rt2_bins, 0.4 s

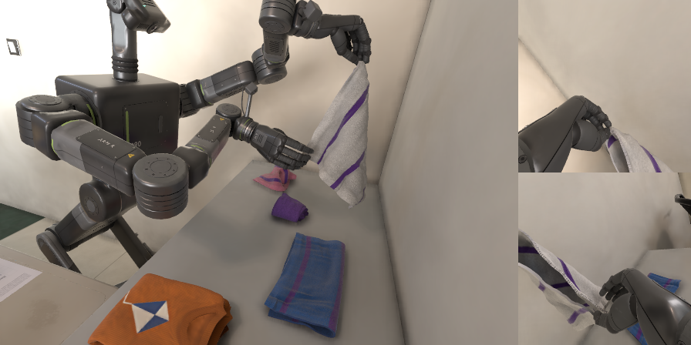R 526 118 1079, 73 61 -30, 64 -77 -1, 28, tips 15 25 125, 21 68 126, 4 68 125, -12 69 122, -28 72 109. L 607 165 1303, 48 44 -76, -56 -52 -65, 0, tips 14 -46 122, 21 -58 126, 4 -51 124, -13 -51 122, -27 -52 109. Base. Camera 715 -563 1304, -38 83 -40, 89 45 9

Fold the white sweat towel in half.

0 134 129 127 128 128 128 180 128 128 128 128 128 128 128 128 128 128 128 128 128 128 128 128 128 128 128 128 128 255 128 128 128 128 128 128 128 128 128 128 128 128 128 128 128 128 128 128
